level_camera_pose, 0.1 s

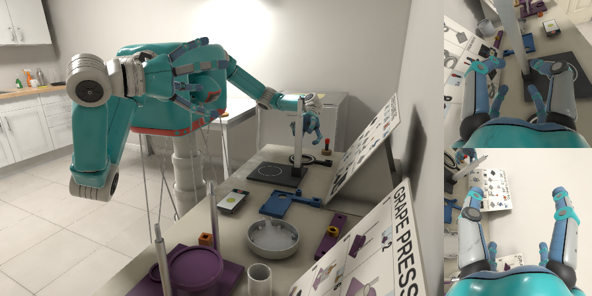R -30 50 554, 92 7 39, 39 -36 -85, 126, tips 0 -73 123, 72 0 123, 0 72 123, -72 0 123. L 276 311 925, -36 39 -85, -88 -43 18, 57, tips 0 35 123, 35 0 123, 0 -35 123, -35 0 123. Base. Camera 441, -2 34 94, 100 6 0
R493513389592507539539464415126t500500500i500500500m500500500r500500500 L569578481464539415412457518057t500500500i500500500m500500500r500500500 B500500500

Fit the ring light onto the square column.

L571579483470546416406472519057
